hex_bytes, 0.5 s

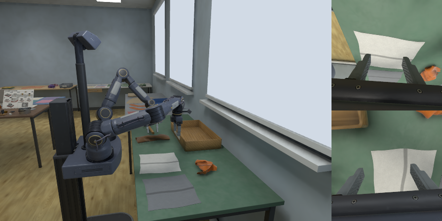R 79 496 1330, 0 100 0, 21 0 -98, 90. L -100 537 1446, 11 85 -51, 98 0 22, 61. Base. Camera 688, 0 25 97, 100 0 0

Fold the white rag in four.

8048188028008008002F37EC80380A8008008007318E81BB819
